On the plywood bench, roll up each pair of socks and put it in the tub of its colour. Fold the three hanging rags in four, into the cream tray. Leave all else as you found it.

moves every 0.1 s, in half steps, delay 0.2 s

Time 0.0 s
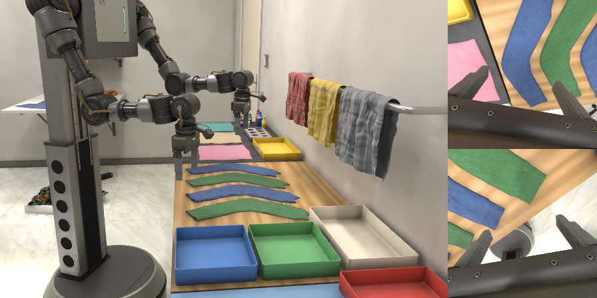C516 R471606535500600500468500405110e398560560 L519596638500600500469500405110e450550672

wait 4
Le503496492
hold
Le507492491
hold
Le513486491
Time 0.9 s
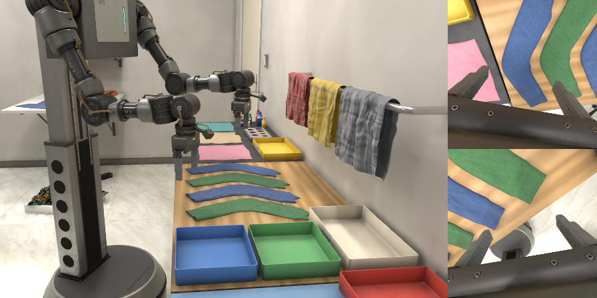C516 R471607535500600500468500405110e398560560 L519596638500600500469500405110e450550671

hold
hold
Re505498507
hold
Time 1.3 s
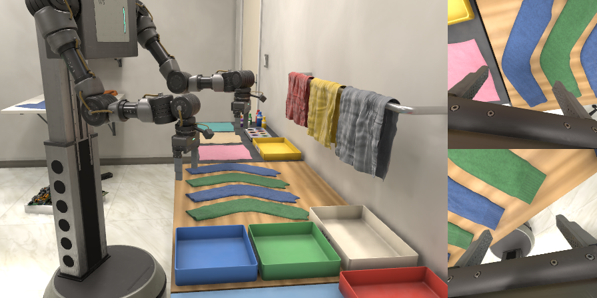C516 R472606535501600500468500405110e398560560 L519596638500600500469500405110e452548670

Re509496507
hold
R498498502e512494505 L498500502
R489496509e503502514 L483500504500504500500
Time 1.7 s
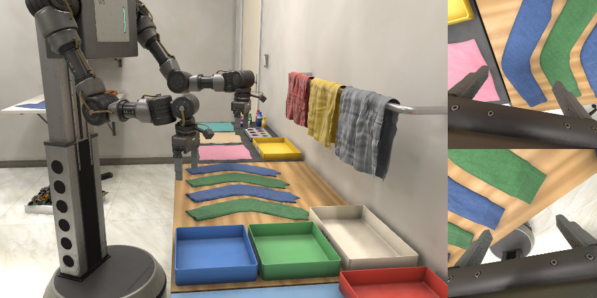C516 R472607535500600500468500405110e399559561 L519596638500600500469500405110e452548670

R478492520500498500500e492510525 L461502506500510500500
R460490536500496500500e474518544 L433502512500518500500
R459488534500496500500e474516544 L416502514500522500500e420538474
R472492523 L434502514500516500500e438526478
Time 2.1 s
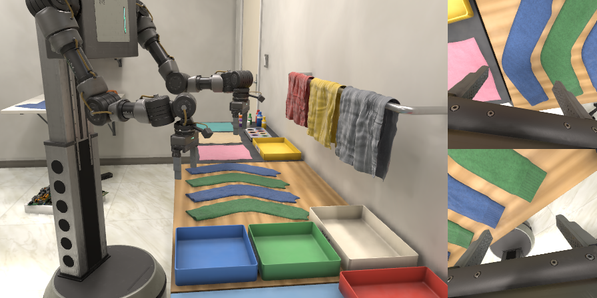C516 R469606538500600500469500405110e398561566 L515596639500600500465500406110e446552669

L467502507
hold
hold
hold
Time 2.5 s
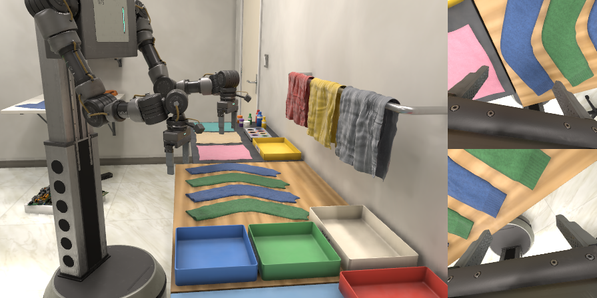C516 R464604542501600500470500405110e396562570 L504596641500600500456500410110e437556666

hold
hold
R498498502 L498498500
L498498500
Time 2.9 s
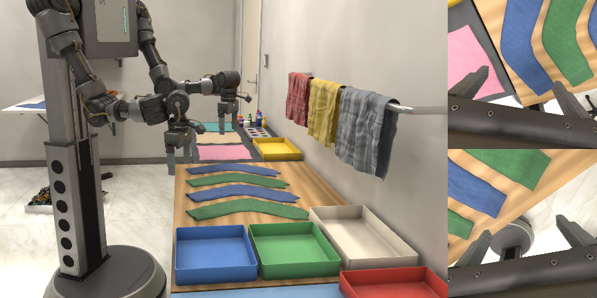C516 R465604541500600500470500405110e396562570 L505596641500600500457500410110e438556666

hold
hold
R498498500
hold
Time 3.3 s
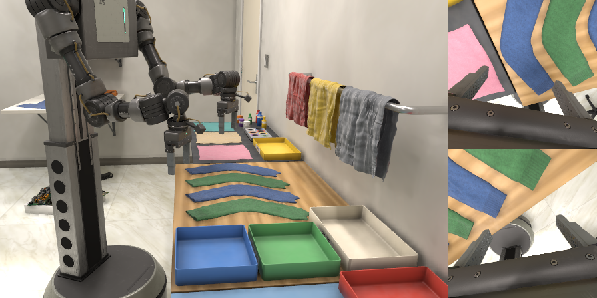C516 R465604542500600500470500405110e396562570 L504596641500600500457500410110e437556666

B500500498
B500500491
B500500480
R498500498 L500500498 B500500468
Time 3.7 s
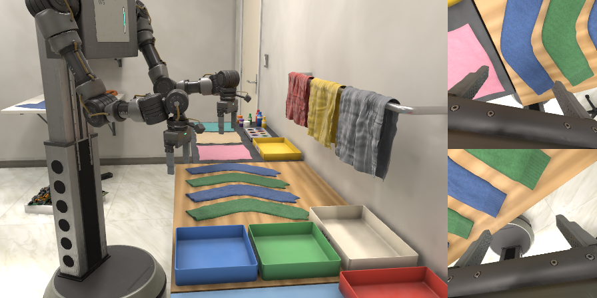C516 R464604541500600500470500405110e396562570 L504596641500600500456500410110e437556666

B500500458
L498498496 B500500447
R498500498 B500500439
B500500432
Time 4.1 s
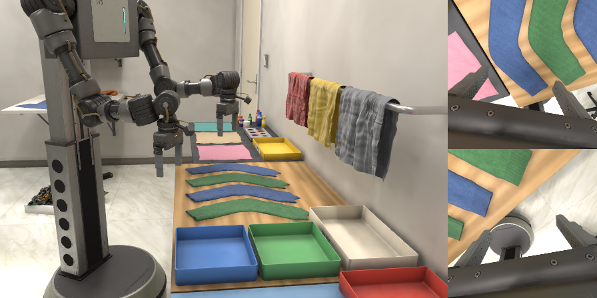C516 R454604532500600500461500408110e387562566 L503596626500600500448500415110e440556656

R498500500 L500500498 B500500427
R498500500 B500500421
B500500419
L498500500500502500500 B500500416
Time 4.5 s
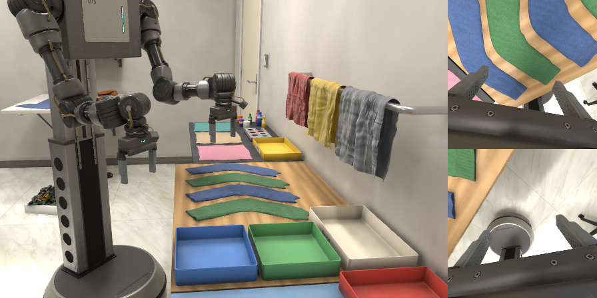C516 R429604515500600500443500418110e371562563 L498596598500600500432500427110e441555639

B500500418
B500500419
B500500424
B500500430
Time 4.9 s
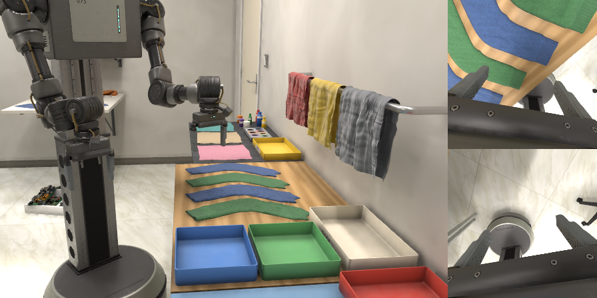C516 R401604503500600500427500432110e356562562 L485596570500600500417500444110e440555625

B500500436
B500500444
L502498502 B500500454
R502500500 B500500465
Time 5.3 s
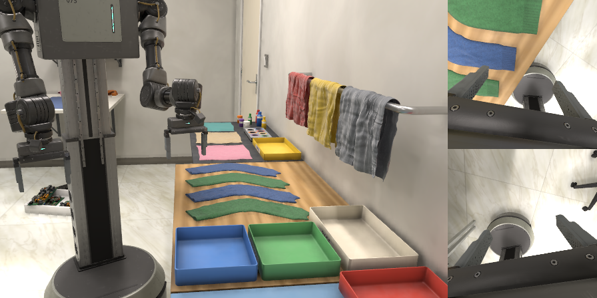C516 R369604498500600500413500450110e337562566 L466596544500600500407500464110e433555606

B500500475
R504498500 L502500502500498500500 B500500486
R504498500 L504500502
hold
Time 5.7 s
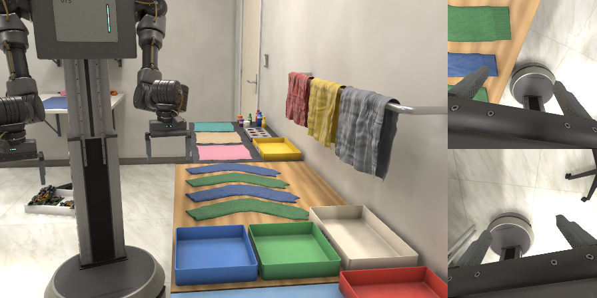C516 R355604498500600500409500459110e331562568 L456596534500600500404500473110e430555600

hold
hold
hold
hold
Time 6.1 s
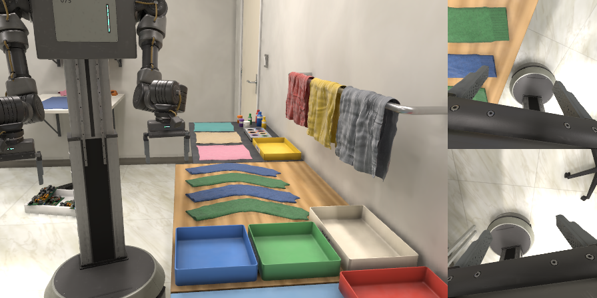C516 R355604498500600500409500459110e331562568 L456596534500600500404500472110e430556601

L500500500
L500502500498504498500
L502506498494512495500
L500512498491520493500e511518531
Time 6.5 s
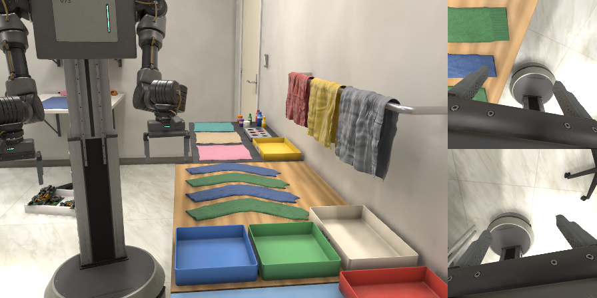C516 R355604498500600500409500459110e331562568 L456596534500600500404500472110e430556601

L498516500487530491500e516526546
L496518504485542489500e515530556
L493514507485552487500e513528557
L489512511487558485500e510526559
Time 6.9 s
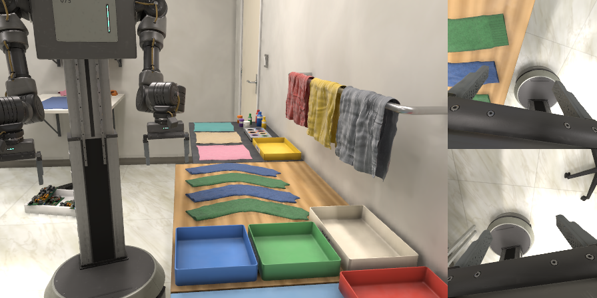C516 R355604498500600500409500459110e331562568 L456598534505600493401504487110e433560608

L484506517492562483500e508524559
L484504523494566483500e507522557
L481500526498570482500e503520555
L477498530500572482500e503516555
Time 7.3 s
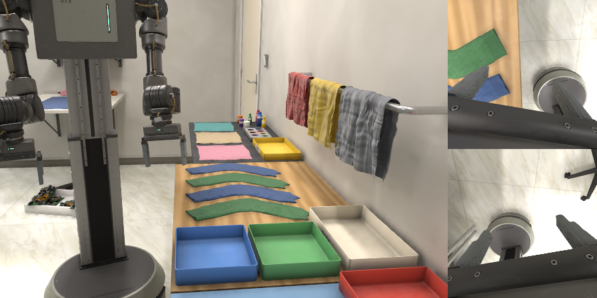C516 R355604498500600500409500459110e331562568 L454600536510598484403513520110e434563616

L471494533502574482500e499516550
L462494537506572484500e493512548
L454494540509568487500e488512541
L444494541513564491500e483508534
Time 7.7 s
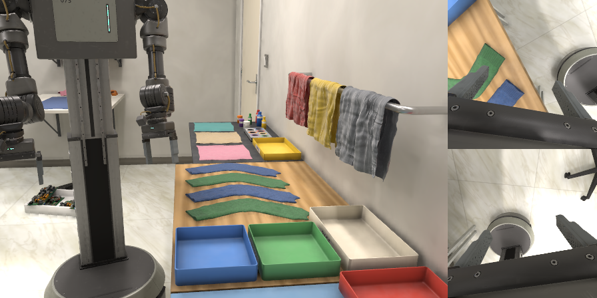C516 R355604498500600500409500459110e331562568 L449600542512597478428524565110e434567629

L437492544515560495500e477508528
L435492544516552502500e472504521
L438490542516544504500e472504515
L444492537514538505500e475502512
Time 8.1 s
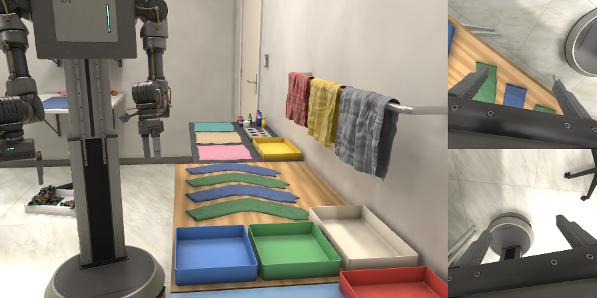C516 R355604498500600500409500459110e331562568 L438598550508598481462521590110e430569635

L455492530512530505500e479502506
L468494521508520505500e485500505
L483498512506510503500
hold
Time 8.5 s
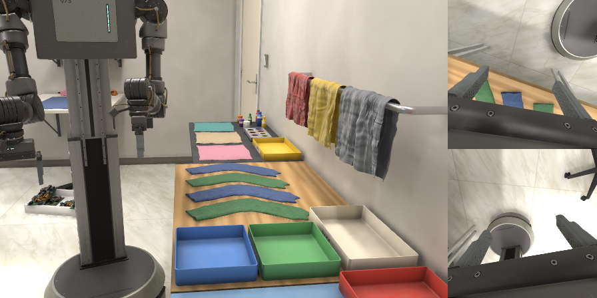C516 R355604498500600500409500459110e331562568 L428597557502599488484512598110e426569636

hold
hold
L500498500
hold
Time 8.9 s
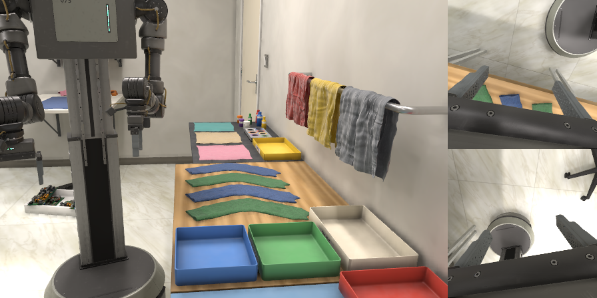C516 R355604498500600500409500459110e331562568 L427596558501599490487510599110e426569636

B504500500
B512500500
B523500499
B534500499
B543500499
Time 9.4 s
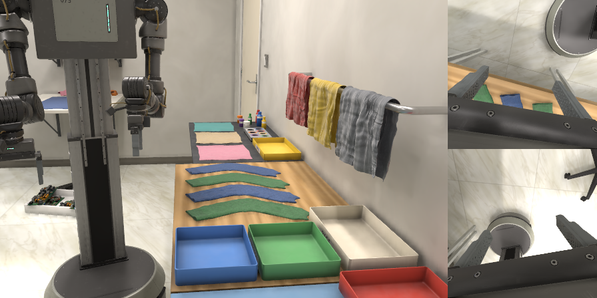C516 R356604496500600499409500459110e333562563 L428596556501599489487511599110e428569632

B551500499
B557500499
B563500499
B568500499
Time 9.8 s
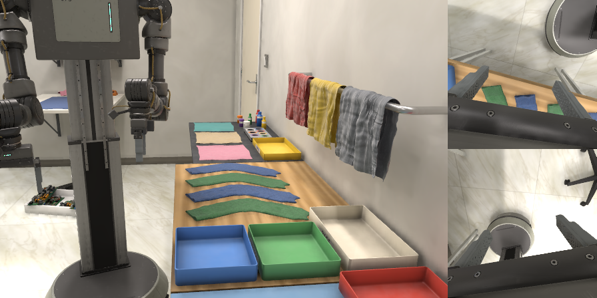C516 R364604478500600500409500459110e341562545 L436596538501599490487510599110e436569613

B571500499
B572500499
B570500499
B567500499
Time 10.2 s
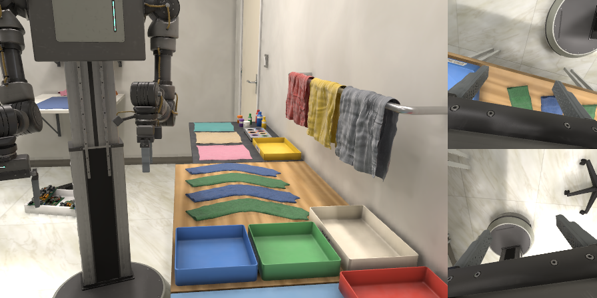C516 R373604456500600499409500459110e349562525 L445596515501599490487510599110e444569593

B562500499
B557500499
B549500499
B540500499
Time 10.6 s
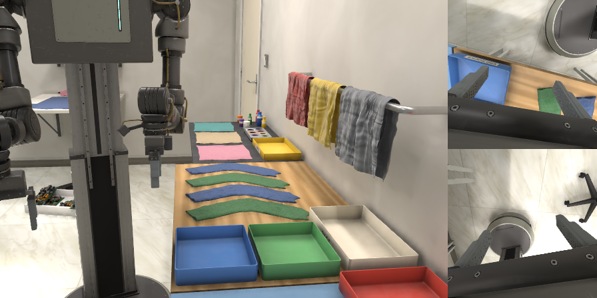C516 R385604426500600500409500459110e362562494 L457596486501599490487510599110e458569562

B532500500
B522500500
B510500500
hold
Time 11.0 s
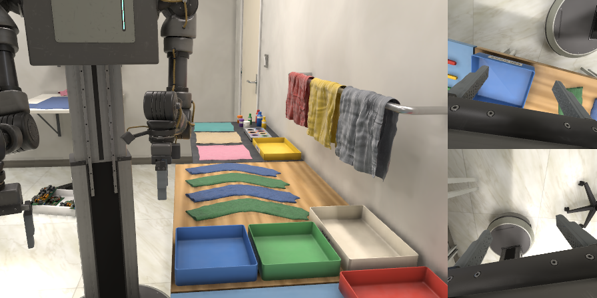C516 R391604411500600500409500460110e367562481 L463597471500600490488510599110e463569549

hold
B500500501
B502500507
B503500516
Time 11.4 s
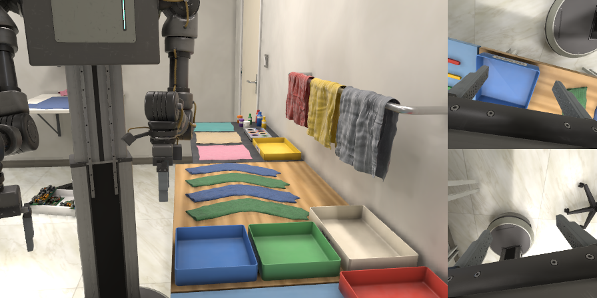C516 R391604411500600500409500460110e368562481 L464596470501599490488510599110e463569548

B504500528
R504500500 B505500538
L502500504 B506500547
B507500555
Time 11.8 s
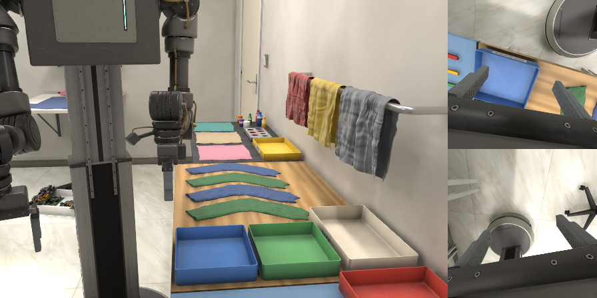C516 R400604409500600500411500455110e374562477 L469596472501599490482510598110e464569551

R502500500 L502500500 B508501563
L502500500 B510501571
B510501576
L502500502 B511501579
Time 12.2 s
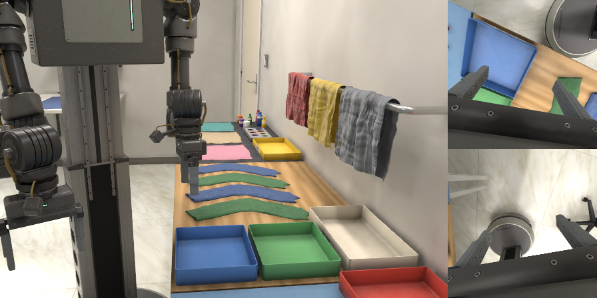C516 R425604409500600500420500440110e389562471 L483596483503599490466510594110e465569560

R502498502 B511501582
B511501582
B511501583
B511501582
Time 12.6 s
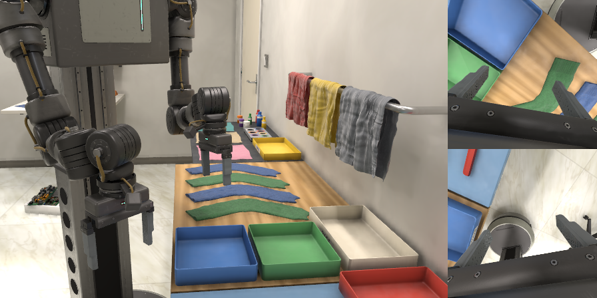C516 R461604415500600500436500423110e411562467 L500596500505599491445510583110e464569572

B511501579
B510501576
B509501570
B509501565
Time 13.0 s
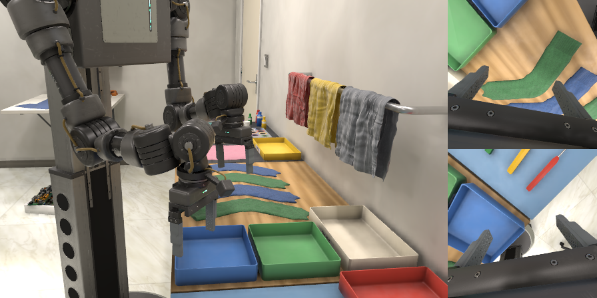C516 R491604427500600500453500412110e428562468 L510596519507599492429510570110e461569580

B508501557
R498500498 B506501548
L500500498 B505500539
B504500529
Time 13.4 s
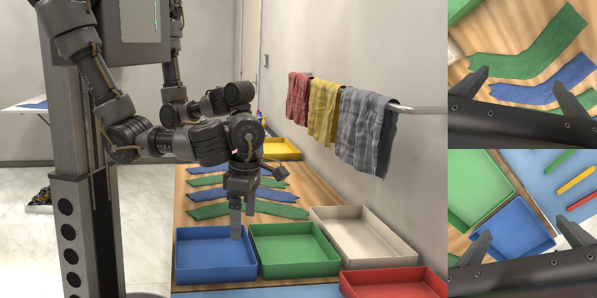C516 R517604446500600500472500404110e449562473 L517596539508599494416510554110e456569590

B503500519
R498500498 B501500510
L498500498 B500500507
R498500498 B500500512
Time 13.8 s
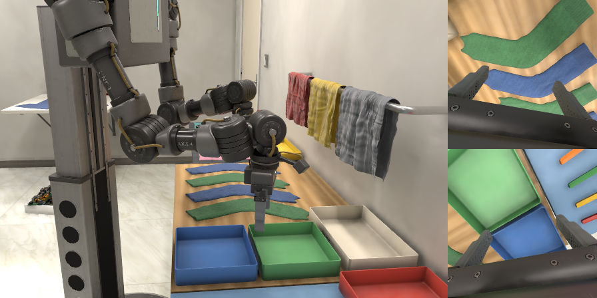C516 R525604454500600500480500402110e454562475 L519596547509599494413510547110e454569592

B500500524
B500500535
L502500504 B500500544
R502498504 B500500553
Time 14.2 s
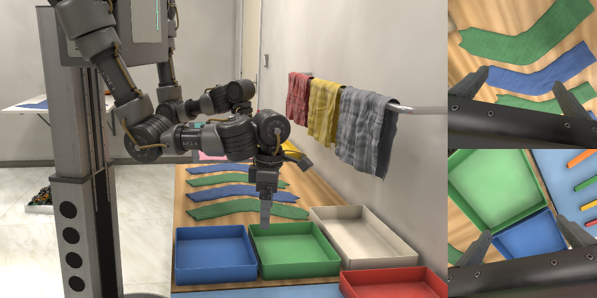C516 R529604458501600500484500401110e458562477 L518596551509599495410510543110e451569594

B500500561
B500500568
R500500502 B500500574
L500500502 B500500579
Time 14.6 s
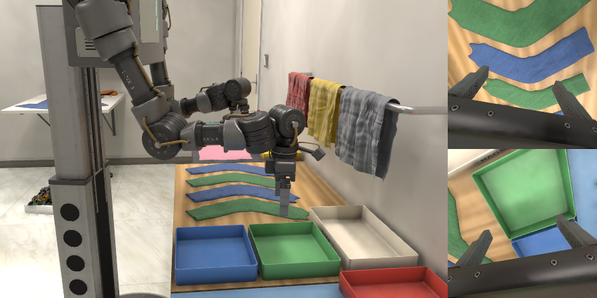C516 R541604479500600500500500400110e469562486 L516596569510599496405510528110e442569600

B500500582
B500500583
B499501584
B499501583
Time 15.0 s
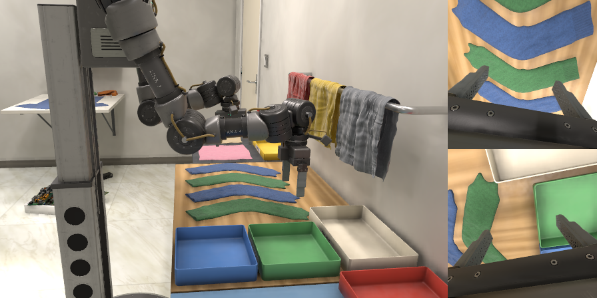C516 R551604506500600500520500402110e478562497 L508596589510599498401510509110e432569605

B500501581
B500501577
B500501572
B500501565
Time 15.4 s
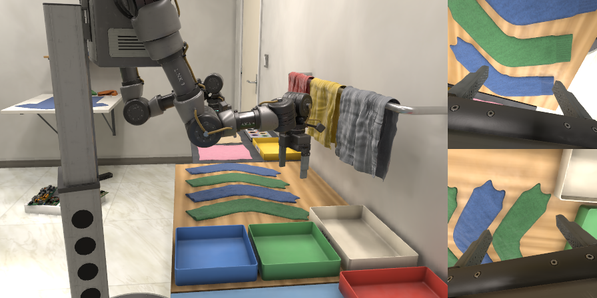C516 R556604544500600500545500411110e488562518 L492596613510599501402510482110e412569608

B500501558
B500501550
R500500498 B499501541
B499501531
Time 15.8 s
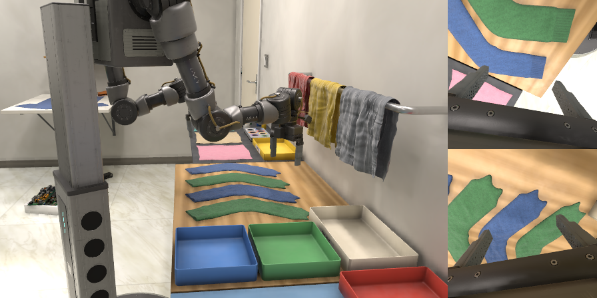C516 R553604571500600500561500421110e491562532 L478596626510599503407510465110e401569607

R500500496 L502500498 B500501520
B500501509
R502500496
L502500498
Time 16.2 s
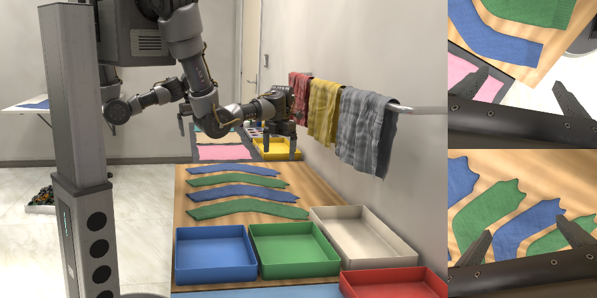C516 R551604582500600500567500426110e492562537 L471596631510599504410510457110e397569606

hold
hold
hold
B500500500
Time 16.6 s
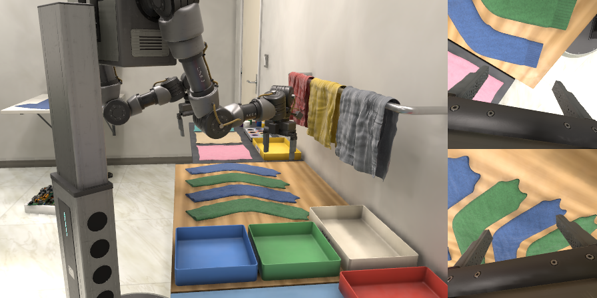C516 R551604581500600500567500426110e492562536 L472596631510599504410510457110e397569606

R500506500e500506500 L500506500e500506500
R500520500e500520500 L500520500e500520500
R500538498e500536498 L500538500e500536500
R500554500e500546496 L500554500e498546500
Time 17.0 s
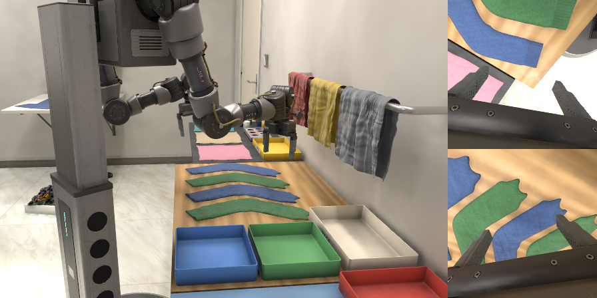C516 R551604581500600500567500426110e492562536 L472597631510599504410510457110e397569606

R500558500e502550496 L500558500e496548500
R500554500e500548498 L500554500e498548500
R500548500e500548500 L500548500e500548500
R500546500e500548500 L500546500e500548500
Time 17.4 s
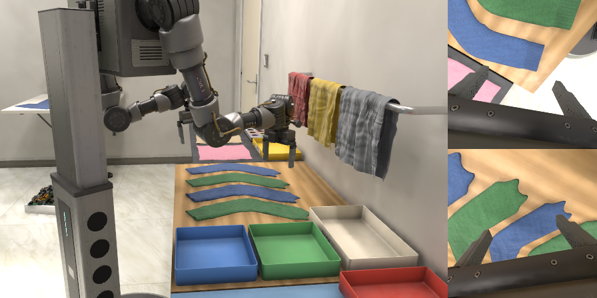C516 R551615581500600500567500426110e492572536 L472607631509599504410510457110e397579606

R500546500e500548500 L500544500e500546500
R500542500e498546502 L500542500e502548500
R500530500e497542508 L500530500e504544500
hold
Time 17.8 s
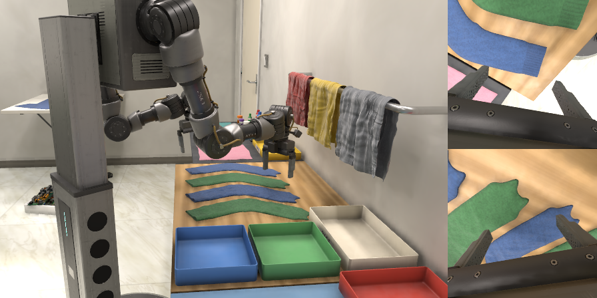C516 R551624581500600500567500426110e492581536 L472616631510599504410510457110e397588606

hold
hold
hold
hold
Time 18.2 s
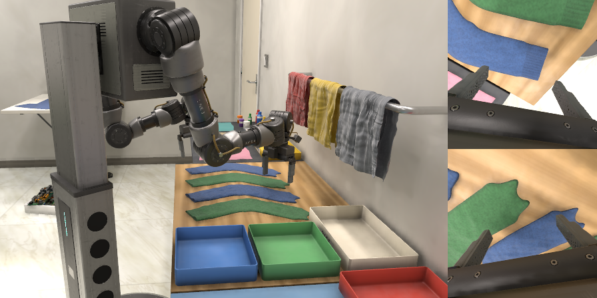C516 R551626581500600500567500426110e492584537 L472619631510599504410510457110e397592606

R498502516500498500497 L500502500500500500497
R494502538500496500491 L500504498500500502490
R492500564500492500500 L500506498
R490500581500490500493 L502510498498500504492
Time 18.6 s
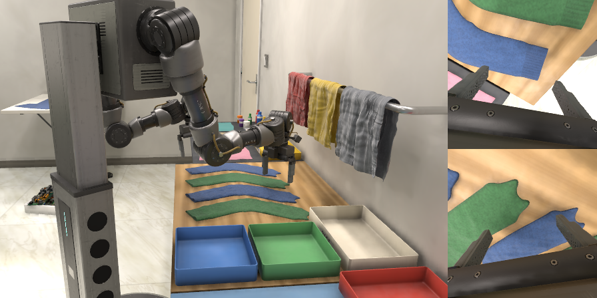C516 R551627583500600500568500426102e493584538 L472619631510599504410510457102e397591606

R491500594500486500500 L502512498498498504500
R491500596500486500492 L502514498497498506490
R491500594500484500500 L502514496
R491500596502484500488 L502518496497500506487
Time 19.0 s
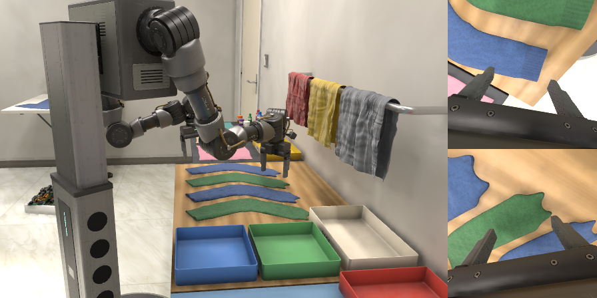C516 R549627598500600500573500432088e499578544 L472621631507600503410508456085e398591606

R489502593502480500500 L502522496497500506500
R489504591502478500482 L500528498497498508485
R493510574500474500500 L500538498497498506500
R495518552500476500490 L500548500497500506495
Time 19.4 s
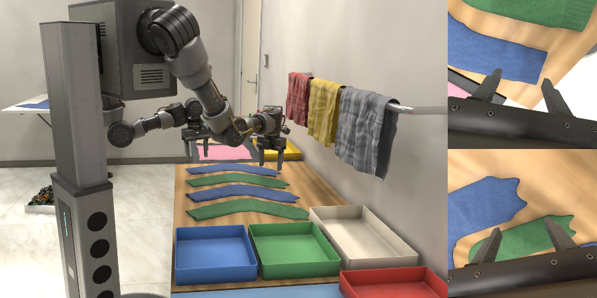C516 R547627616500600500580500441068e507569555 L472624630503600501410503456062e400591607

R497532526500484500500 L500544500
R499538508502492500500 L500534498
R500528500 L500518498
hold
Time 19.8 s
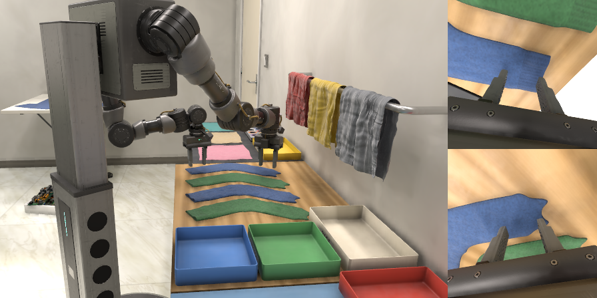C516 R546632625500600499588499452050e511562560 L472633630500600500410500456050e400591607

hold
R500500500
hold
hold
hold
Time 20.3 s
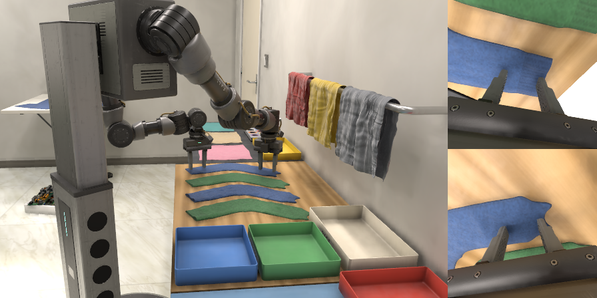C516 R546634625500600500588500452050e511562560 L472634630500600500410500456050e399591607

R502500502 L500502502
L502502502
hold
hold
R500500500
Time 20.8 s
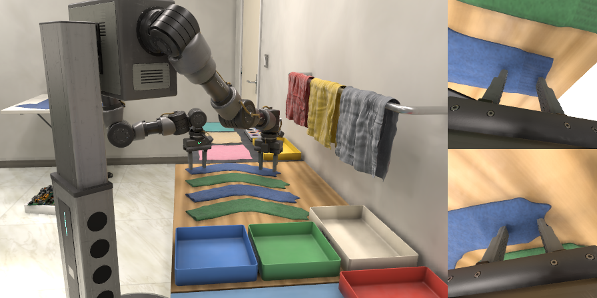C516 R547634626500600500588500452050e511562560 L473635630500600500410500456050e399591607

hold
R500502500
R500504500 L500502500
R500506500 L500506500
R500506500 L498508500
R500506500 L498506500
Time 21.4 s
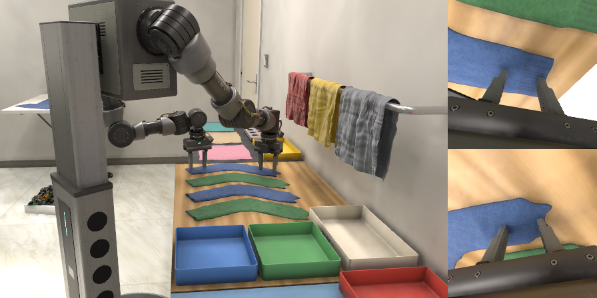C516 R547635626500600500588500452050e512562560 L473635630500600500410500456050e399591607

R500508500 L500506500
R500508500 L500506500
R500508500 L500506500
R500506500 L500506500
